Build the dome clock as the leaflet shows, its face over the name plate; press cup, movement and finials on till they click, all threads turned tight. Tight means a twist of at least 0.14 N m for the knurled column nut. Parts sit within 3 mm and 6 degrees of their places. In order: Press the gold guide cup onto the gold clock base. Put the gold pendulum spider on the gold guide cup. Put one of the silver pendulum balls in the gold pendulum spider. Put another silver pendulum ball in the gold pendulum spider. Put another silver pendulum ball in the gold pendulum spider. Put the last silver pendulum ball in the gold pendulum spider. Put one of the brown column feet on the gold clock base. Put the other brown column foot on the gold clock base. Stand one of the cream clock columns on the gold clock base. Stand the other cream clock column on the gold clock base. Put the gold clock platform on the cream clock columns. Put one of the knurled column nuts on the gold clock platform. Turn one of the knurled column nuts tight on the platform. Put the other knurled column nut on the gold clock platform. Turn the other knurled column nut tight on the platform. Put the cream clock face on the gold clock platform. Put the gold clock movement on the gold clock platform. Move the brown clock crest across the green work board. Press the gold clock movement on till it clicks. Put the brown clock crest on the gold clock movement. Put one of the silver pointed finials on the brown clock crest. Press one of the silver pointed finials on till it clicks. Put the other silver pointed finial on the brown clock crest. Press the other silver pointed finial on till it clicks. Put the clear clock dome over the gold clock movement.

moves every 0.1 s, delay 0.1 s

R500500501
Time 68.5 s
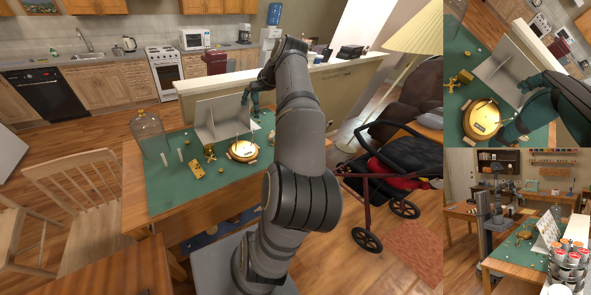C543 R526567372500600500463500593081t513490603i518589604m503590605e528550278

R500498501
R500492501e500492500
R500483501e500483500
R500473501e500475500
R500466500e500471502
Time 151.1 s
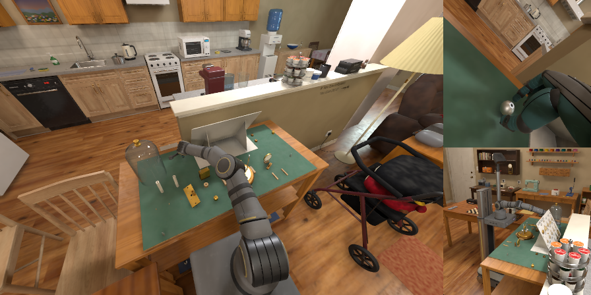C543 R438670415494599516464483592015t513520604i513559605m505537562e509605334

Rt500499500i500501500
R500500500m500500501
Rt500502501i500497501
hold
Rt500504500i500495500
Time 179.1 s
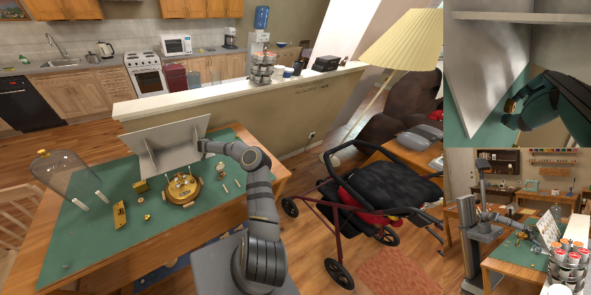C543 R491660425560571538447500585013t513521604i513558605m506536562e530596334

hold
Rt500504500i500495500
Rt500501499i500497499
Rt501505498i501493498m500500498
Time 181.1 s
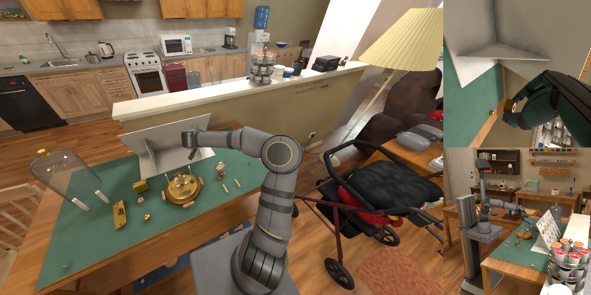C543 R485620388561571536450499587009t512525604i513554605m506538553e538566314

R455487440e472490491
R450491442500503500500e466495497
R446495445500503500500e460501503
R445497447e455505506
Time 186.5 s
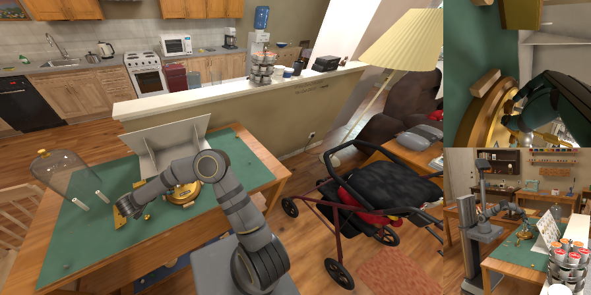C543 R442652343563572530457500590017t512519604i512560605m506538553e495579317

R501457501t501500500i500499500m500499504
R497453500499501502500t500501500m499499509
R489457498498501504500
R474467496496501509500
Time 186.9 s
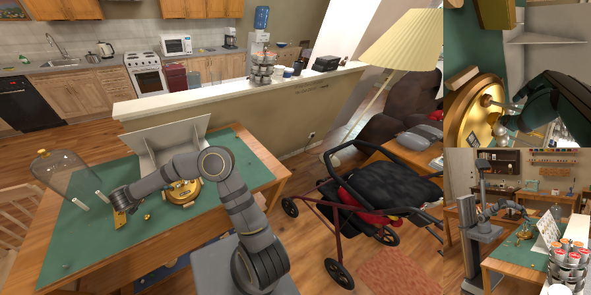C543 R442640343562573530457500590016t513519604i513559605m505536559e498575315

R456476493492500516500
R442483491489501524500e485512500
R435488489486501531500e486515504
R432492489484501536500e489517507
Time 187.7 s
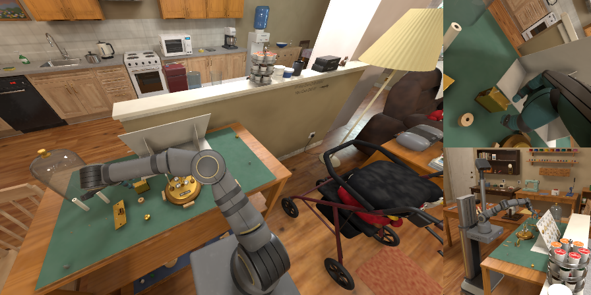C543 R406632336511599505460500591015t513520604i513559605m505536562e493579315

R433499490481502545500e497522513
R432500489481501544500e493526511
R431501489482501543500e487529507
R431503488484501540500e479533501
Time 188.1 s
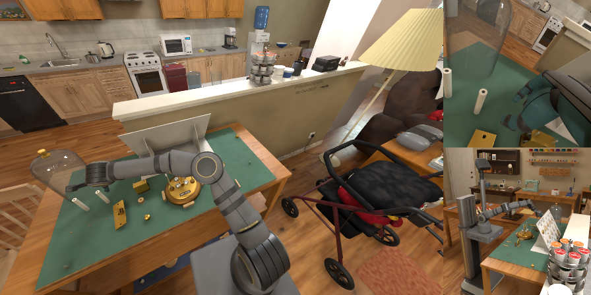C543 R383631332465593485462500592015t512520604i513559605m505536562e491586318

R431507488486501536500
R439511489489501529500
R452515491492500521500
R470515494495500513500
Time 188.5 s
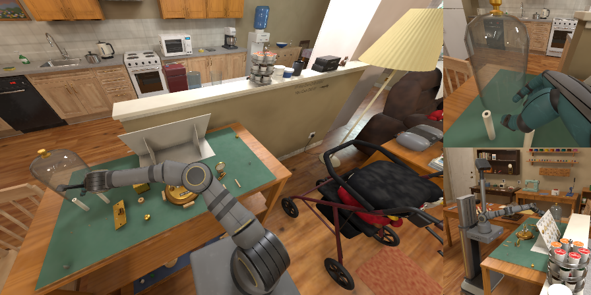C543 R361633328435571474463500593015t512520604i513559605m505536562e483596317

R485511497
hold
hold
hold
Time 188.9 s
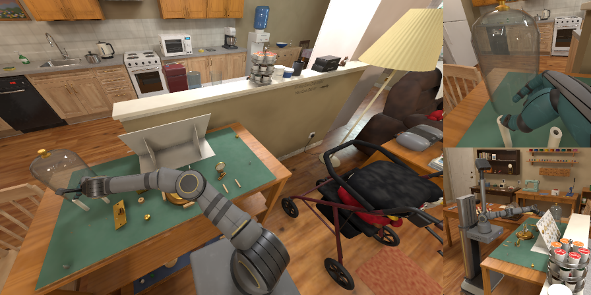C543 R355636327429565471463500593015t512520604i513559605m505536562e479602314

hold
R499503495
R497508491
R496514487
R496518488t500503500i500497500
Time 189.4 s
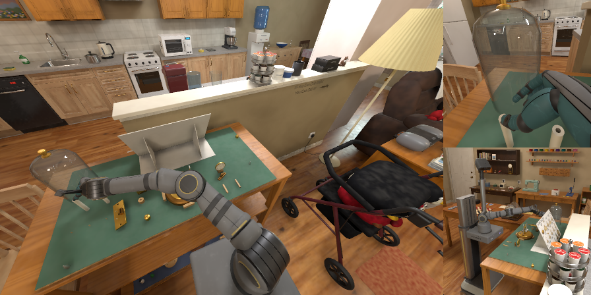C543 R355637326429565471463500593015t512520604i513559605m505536562e478602314

R498517491
R499514495t501507499i501493499m500500498
R501508499t500501500i500499500m500500501
R501504500t500504499i500496499m501500500
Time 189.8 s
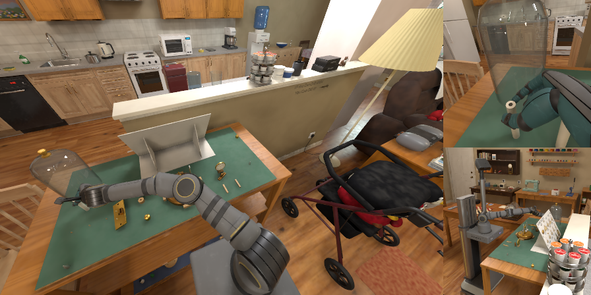C543 R354642323429565471463500593010t513523604i513556605m505536561e477604312

Rt500498500i500501500m500500501
Rt500502499i500497499
Rt500500501i500500501
Rt500503501i500498501
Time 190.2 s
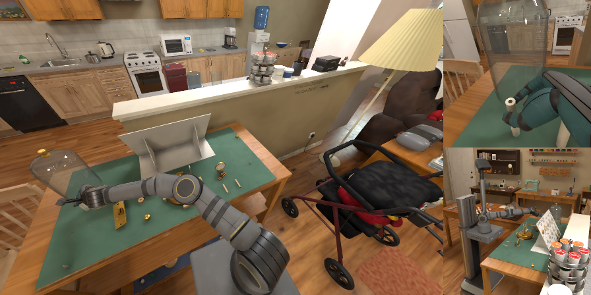C543 R354643323429565471463500593008t513525604i513554605m505536562e476604312

Ri500497501
Rt500505500i500495500
Rt499506500i500495500
Rt500504499i501495499
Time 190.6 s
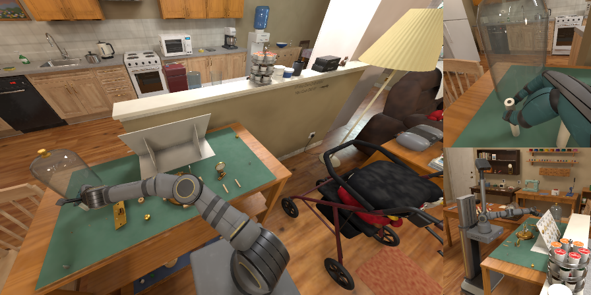C543 R354643323429565471463500593005t513527605i513552606m505536562e476604312

Rt501508497i502491497m500500498
R501498501t501508497i502490496m500500497
R501492501t501511497i501489497
R501484501i501490497m500500497
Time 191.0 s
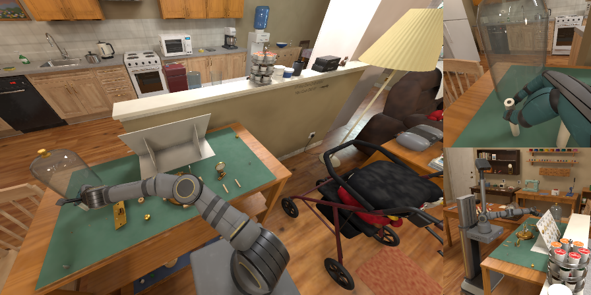C543 R354643323429565471463500593003t513528605i514550606m505536560e476604312

R501474500
R502464501m500500497
R509453502e509481505
R518444505e518475511
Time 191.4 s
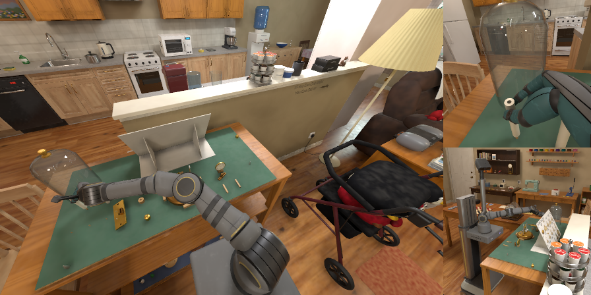C543 R354637323429565472463500593003t513528605i513551606m505537557e477602312

R534443510m500500498
R547448514500499500500
R559457516
R565464518m500501498e564466526
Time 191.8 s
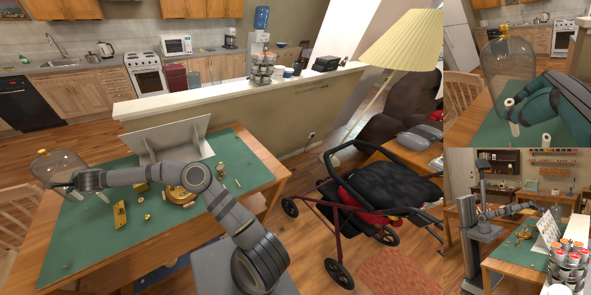C543 R362621325429564472463500593003t513528605i513551606m505537555e485593317

R569469518500498500500e568471522
R570471519e569476517
R571473519e570480511
R571474519500498499500e570485507
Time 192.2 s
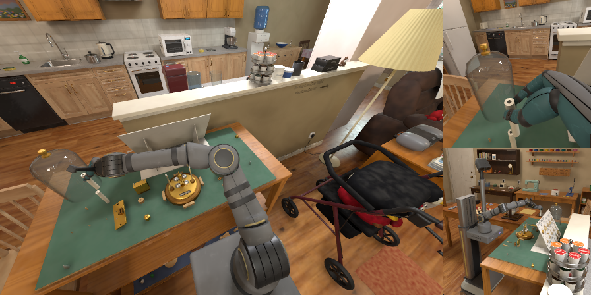C543 R381610331429564471462499592003t513528605i513551606m505538553e505582324

R572477520e570491504
R572480520499498499500e570498501
R573483521499498500500e570505499
R574485521499498500500e569513497
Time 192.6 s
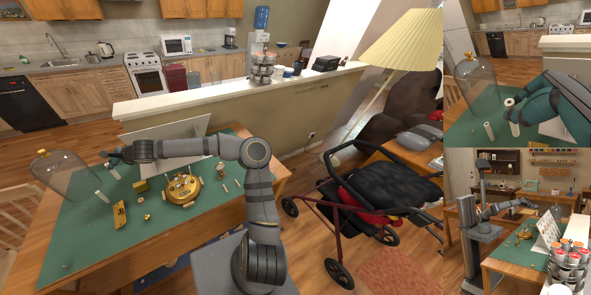C543 R403602337430565470461499592004t513528605i513551606m505538553e527578326

R574488521500498500500e568520495
R575491521500498500500e565527493
R575494521500498500500e562532490
R575496521e559537487
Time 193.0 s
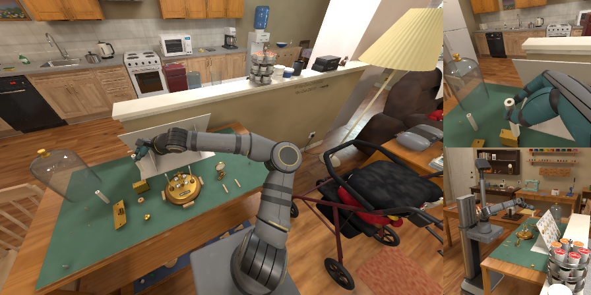C543 R426599343430565469459500591004t513528605i513551606m505538553e548583325

R575498521499498500500
R574501521
R570505520
R563510518e535539480
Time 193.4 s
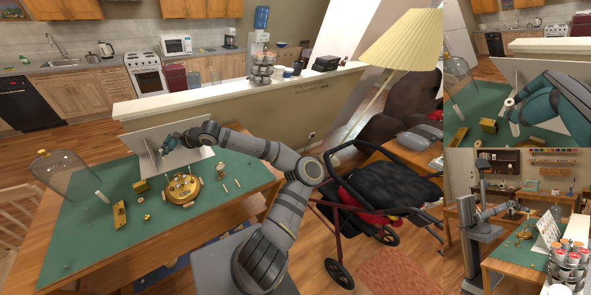C543 R449598349431564468458500591004t513528605i513551606m505538553e566594320

R546515513500499500500
R528518508
R513514505
hold
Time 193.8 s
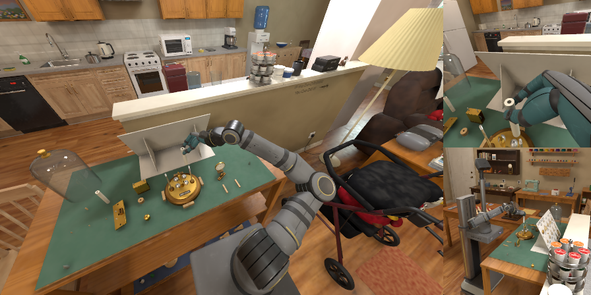C543 R465602354431564467457499590004t513528605i513551606m505538553e575605314

R501503501
hold
hold
hold
hold
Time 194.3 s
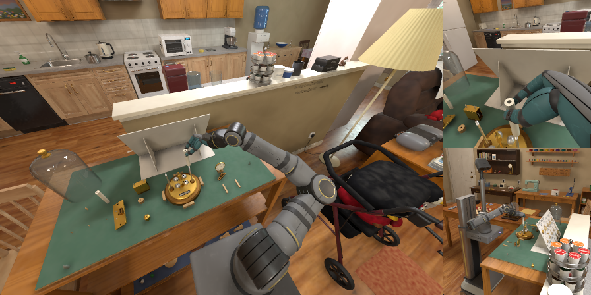C543 R466604354431564467457500590004t513528605i513551606m505538553e576607314

R500501501499500499500
R499503502498500499500
R498505502497500499500t502511497
R498505502
R499504501
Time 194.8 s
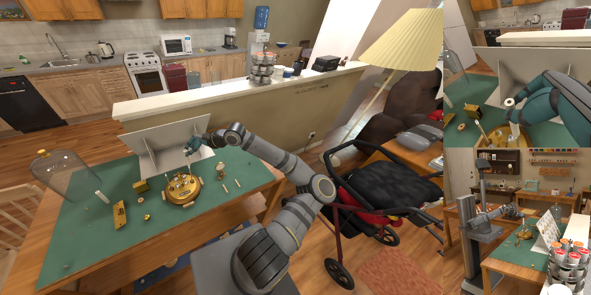C543 R466605354431564466457502590003t513528605i513551606m505538553e576606314

R500503501
R500503501
R500503501
R500504500
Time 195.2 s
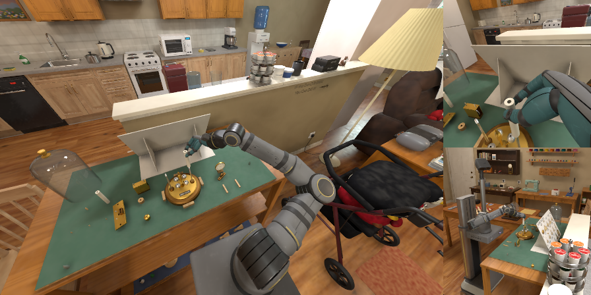C543 R466606355431564465457503590003t513528605i513551606m505538553e576607314

R500504500
R500504500
hold
hold
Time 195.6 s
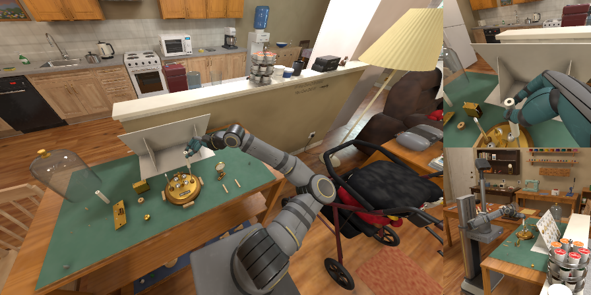C543 R466607355431564465457503590003t513528605i513551606m505538553e576607314

hold
R500508500
R500517500
R500526500
R500530501e504515497
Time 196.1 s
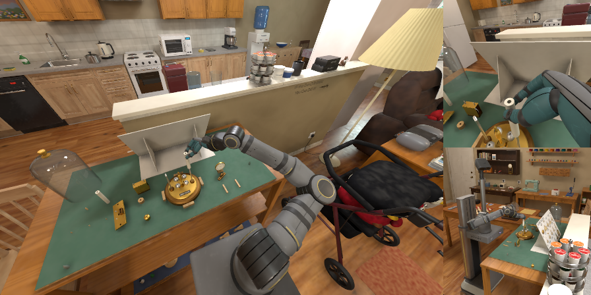C543 R466609354432564465457502590003t513528605i513551606m505538553e576608314

R500532501
R500533500
R500533500
R500534500
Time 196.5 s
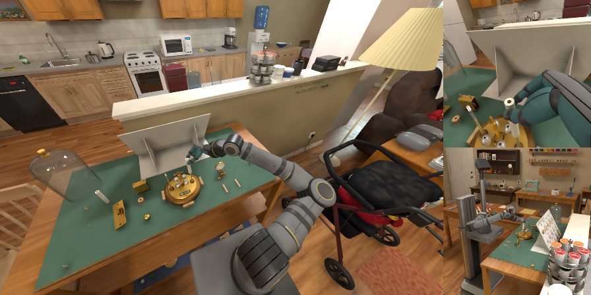C543 R466618355431564465457502590003t513528605i513551606m505538553e578612313

R500531501
R500528500
R500521501e500510499
R499515500t501508498i501493498
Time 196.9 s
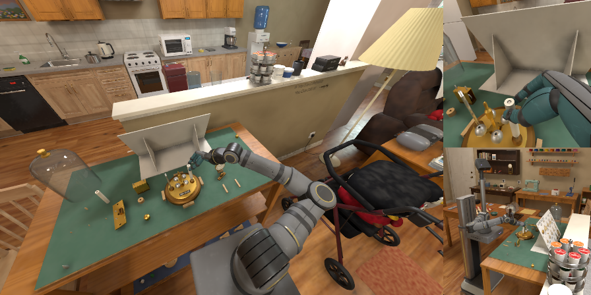C543 R466628355431564465457502590004t513528605i513550606m505538553e579615311

R499509501t500503499i500497499
R500504500500501500500t500499500i500501500
Rt500499500i500501500
Rt500499500i500502500
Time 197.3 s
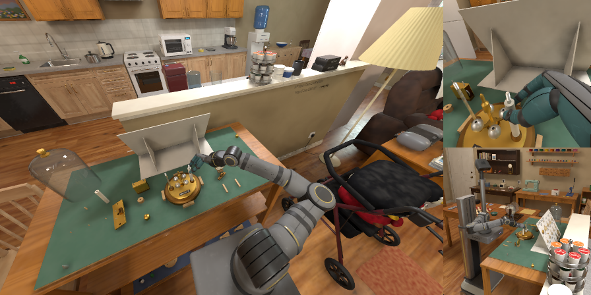C543 R466632355431564466457502590005t513527605i513551606m505538553e579617311

Rt500498500i500502500
Rt500495500i499505500m500500501
Rt500496499m500500503
Rt500498499i500502499m500499504
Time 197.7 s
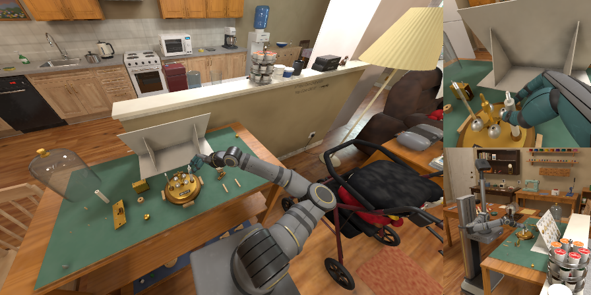C543 R466632354431564466458502591009t513524605i513554606m505538553e579616311

Rm500499506
R500498501t500501500
R499495501m500501503
R499490501m500500502
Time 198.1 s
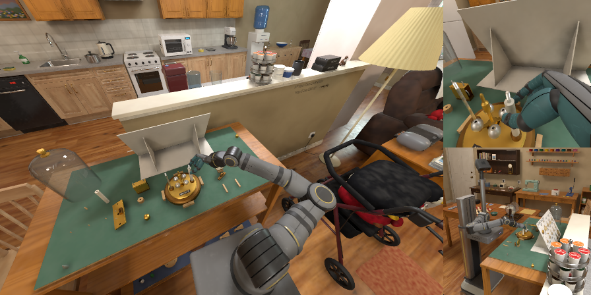C543 R466632354431564466458502591011t513522604i513556605m505536559e579616311

R500486500m500500502
R500477500
R500466500m500500502
R500458500m500500501e494484506
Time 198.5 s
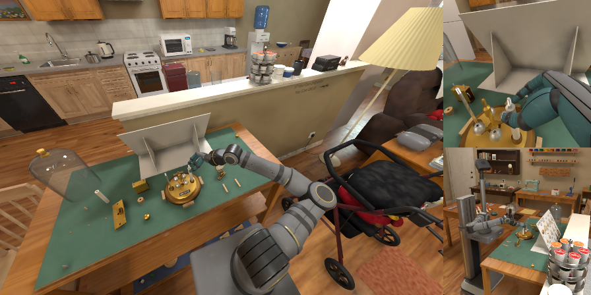C543 R466628355431564466458502591011t513523605i513556605m505536561e579615311

R500453500e495485506
R500452500
R500452500
R500452500
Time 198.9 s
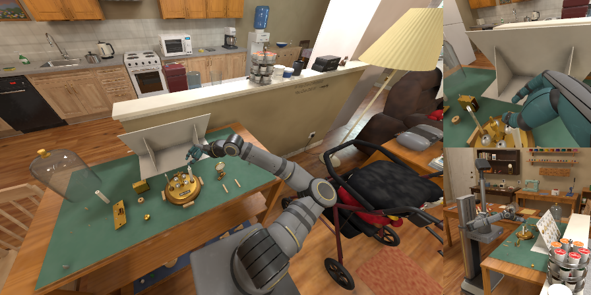C543 R466615355431564466458503591011t513523605i513556605m505536562e577610313

R499451500
R500451500e489480507
R499452500e488480507
R500452501e488481507
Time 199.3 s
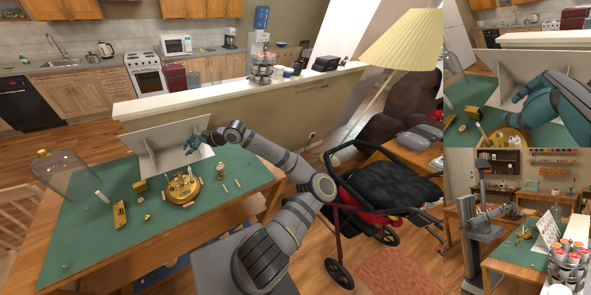C543 R466600354431564466458502591011t513523605i513556605m505536562e575603315

R500452500e487478506
R500456500e488480505
R500462500
R499474500
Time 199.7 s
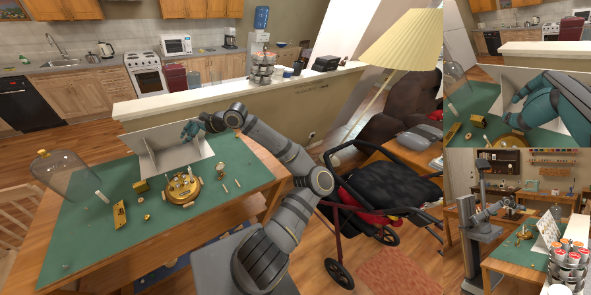C543 R466586355431564466458503591011t513523605i513556605m505536562e571597317

R500485500
hold
R500498501
R500499501
